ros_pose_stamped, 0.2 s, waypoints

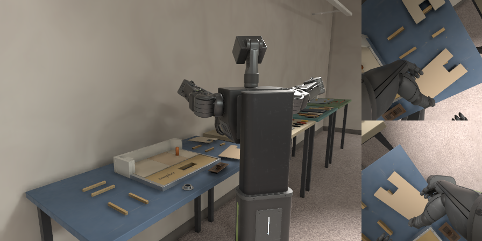R 436 -152 138, 48 63 -60, -38 -47 -80, 61, tips 13 3 105, 18 76 105, 3 77 105, -10 77 103, -23 78 91. L 516 -48 138, -50 -62 -61, -37 -48 79, 62, tips 13 -2 105, 18 -76 105, 3 -76 105, -10 -77 102, -23 -78 91. Base. Camera -1069 489 527, 97 -14 -19, -15 -99 -2
right_pose: {position: {x: 0.4358, y: -0.1516, z: 0.1383}, orientation: {x: -0.845, y: 0.296, z: -0.138, w: 0.423}}
right_gripper: {position: 0.0612}
right_thumb: {thumb_x: 0.0127, thumb_y: 0.0027, thumb_z: 0.1049}
right_index: {index_x: 0.0182, index_y: 0.0763, index_z: 0.1054}
right_middle: {middle_x: 0.0035, middle_y: 0.0766, middle_z: 0.1049}
right_ring: {ring_x: -0.0102, ring_y: 0.0769, ring_z: 0.1025}
right_little: {little_x: -0.0229, little_y: 0.0778, little_z: 0.0907}
left_pose: {position: {x: 0.5164, y: -0.0478, z: 0.1377}, orientation: {x: 0.848, y: -0.291, z: -0.150, w: 0.417}}
left_gripper: {position: 0.0617}
left_thumb: {thumb_x: 0.0127, thumb_y: -0.0019, thumb_z: 0.1048}
left_index: {index_x: 0.0182, index_y: -0.0762, index_z: 0.1054}
left_middle: {middle_x: 0.0035, middle_y: -0.0763, middle_z: 0.1047}
left_ring: {ring_x: -0.0104, ring_y: -0.0766, ring_z: 0.1024}
left_little: {little_x: -0.0234, little_y: -0.0783, little_z: 0.0905}
base: {forward: 0.0000, left: 0.0000, turn_left: 0.000}

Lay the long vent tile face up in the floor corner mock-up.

right_pose: {position: {x: 0.4360, y: -0.1505, z: 0.1191}, orientation: {x: -0.845, y: 0.296, z: -0.138, w: 0.423}}
right_gripper: {position: 0.0614}
right_thumb: {thumb_x: 0.0128, thumb_y: 0.0023, thumb_z: 0.1050}
right_ring: {ring_x: -0.0099, ring_y: 0.0770, ring_z: 0.1028}
right_little: {little_x: -0.0230, little_y: 0.0787, little_z: 0.0907}
left_pose: {position: {x: 0.5168, y: -0.0463, z: 0.1185}, orientation: {x: 0.848, y: -0.291, z: -0.151, w: 0.417}}
left_gripper: {position: 0.0622}
left_thumb: {thumb_x: 0.0128, thumb_y: -0.0019, thumb_z: 0.1048}
left_ring: {ring_x: -0.0104, ring_y: -0.0765, ring_z: 0.1025}
left_little: {little_x: -0.0237, little_y: -0.0784, little_z: 0.0904}
base: {forward: -0.0001, left: 0.0000, turn_left: 0.000}
